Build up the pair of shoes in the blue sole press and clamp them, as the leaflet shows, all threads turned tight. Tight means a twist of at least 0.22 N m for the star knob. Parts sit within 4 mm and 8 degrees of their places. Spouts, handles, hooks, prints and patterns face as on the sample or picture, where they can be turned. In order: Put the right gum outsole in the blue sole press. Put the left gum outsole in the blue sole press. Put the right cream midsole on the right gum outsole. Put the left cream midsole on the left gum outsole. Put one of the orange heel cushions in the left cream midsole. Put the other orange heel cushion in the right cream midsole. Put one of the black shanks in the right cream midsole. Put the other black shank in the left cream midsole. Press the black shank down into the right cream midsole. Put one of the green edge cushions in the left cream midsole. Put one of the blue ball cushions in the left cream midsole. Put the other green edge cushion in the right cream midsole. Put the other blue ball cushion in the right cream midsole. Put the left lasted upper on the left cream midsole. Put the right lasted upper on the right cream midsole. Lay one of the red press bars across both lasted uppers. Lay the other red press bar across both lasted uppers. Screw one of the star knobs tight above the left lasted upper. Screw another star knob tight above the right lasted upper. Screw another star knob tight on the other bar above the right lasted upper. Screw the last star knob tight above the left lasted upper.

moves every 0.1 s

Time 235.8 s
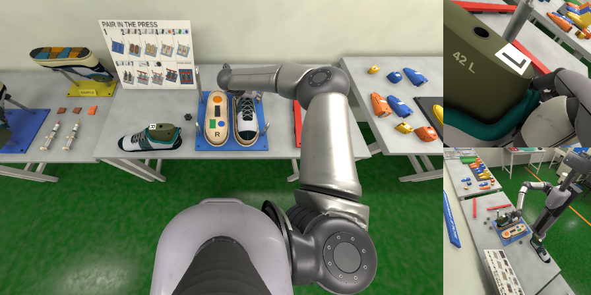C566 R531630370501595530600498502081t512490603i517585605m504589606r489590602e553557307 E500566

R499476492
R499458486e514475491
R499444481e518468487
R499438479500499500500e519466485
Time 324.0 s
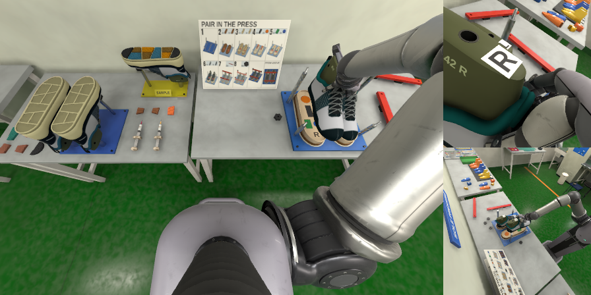C566 R611609360495593537600504502060t512504606i517577606m503576605r489575602e569524284 E500566

R504526531
R501529522
R499529514501499501500
R498525507
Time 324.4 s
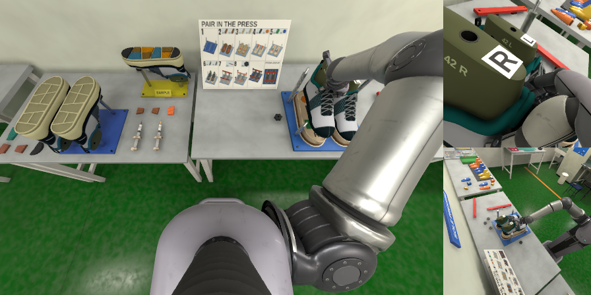C566 R612619366495593537600505502060t512504606i517577606m503576605r489575602e570532290 E500566

R498520503
R498513500
R499507499
hold
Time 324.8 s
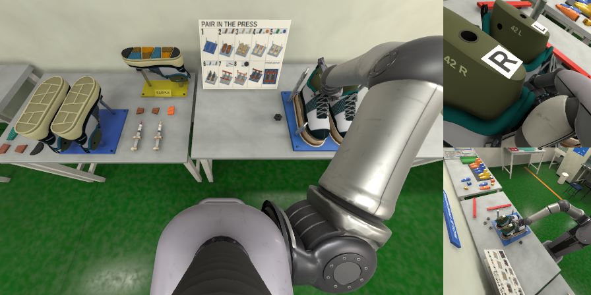C566 R612625367494593537600505503060t512504606i517577606m503576605r489575602e569537294 E500566

hold
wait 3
R498495498
R497494497
hold
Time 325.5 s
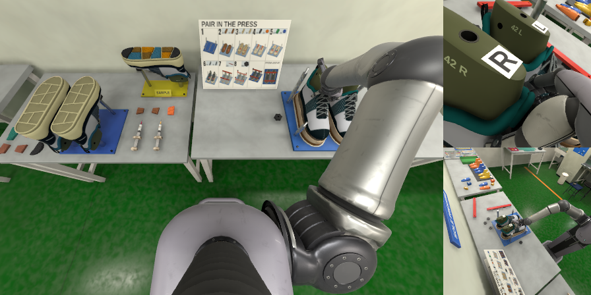C566 R612625367494593537600505503060t512504606i517577606m503576605r489575602e569537294 E500566

hold
hold
hold
R499501500499500500500
R500505500
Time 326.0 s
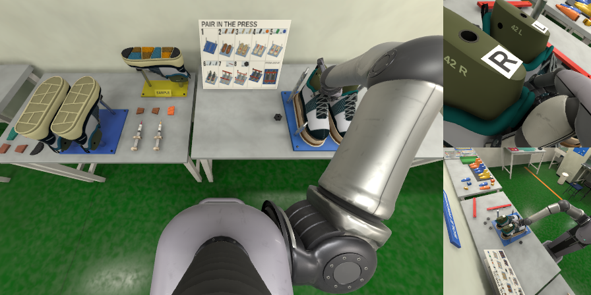C566 R612625367494593537600505503060t512504606i517577606m503576605r489575602e569537294 E500566

R500509500499499500500
R500509499
R499507498
R499504498
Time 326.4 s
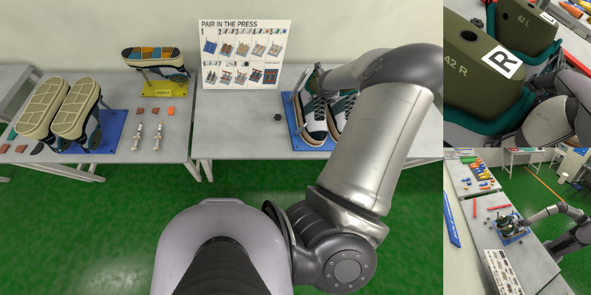C566 R612630367494593536600505503060t512504606i517577606m503576605r489575602e569540295 E500566

R499501498
hold
Rt501534496m501492500
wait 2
R498500499t500517500i500490500m500496500r500497500
Rt500501500i500501500m499500500r500501500
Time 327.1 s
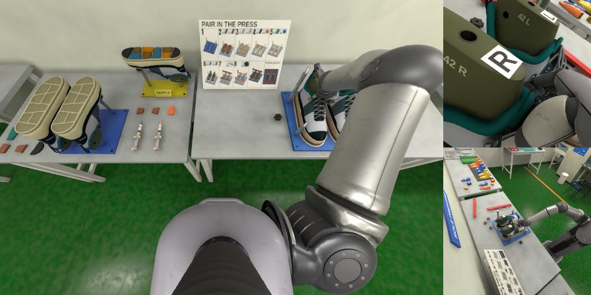C566 R612630368494593536600505503061t512503606i518577606m503576606r489575602e569541296 E500566

Rt500499500i500502500m500502500r500502500
Rt500498500i500503500m500503499r500503500
Rt500497500i500503501m500504500r500504500
Rt500494499i500507499m500511500r500511500
Rt500492498i500507498
